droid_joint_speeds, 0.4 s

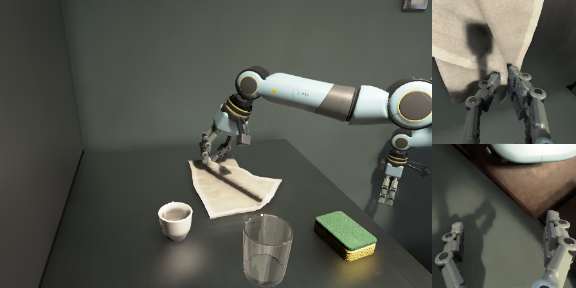R joints -9 -9 83 -9 -73 1, 288 -177 658, 0 0 -100, 0 100 0, 104. L joints 48 14 49 7 -70 -53, 703 409 946, 44 12 -89, 60 70 39, 13. Torso joints 543. Camera 286 1052 1322, 48 -78 -40, -85 -53 2

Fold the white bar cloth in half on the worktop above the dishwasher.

[0.00, 0.00, 0.00, 0.00, 0.00, 0.00, 0.00, 0.00, 0.00, 0.03, 0.00, -0.02, 0.00, 0.77, 0.000]
